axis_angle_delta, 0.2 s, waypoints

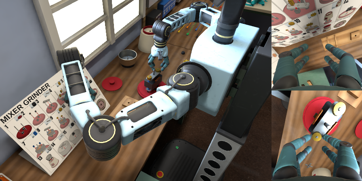R 345 -101 133, 1 0 -100, 83 55 1, 30, tips 18 -23 131, 19 23 131, -19 22 131, -19 -22 131. L 426 358 201, -1 0 -100, -23 -97 0, 43, tips 19 30 131, 19 -30 131, -19 -29 131, -19 30 131. Base. Camera -68 674 815, 42 -57 -70, -81 -58 0

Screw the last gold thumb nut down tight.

right position: 0.0 0.0 0.0; rotation: -0.18 0.09 -0.98 0.1; gripper: 2.4; thumb: 0.0 0.5 0.0; index: 0.0 -0.4 0.0; middle: 0.0 -0.5 0.0; ring: 0.0 0.5 0.0
left position: 0.0 0.0 0.0; gripper: 4.3; thumb: 0.0 0.0 0.0; index: 0.0 0.0 0.0; middle: 0.0 0.1 0.0; ring: 0.0 0.0 0.0
base: 0.0 0.0 0.0
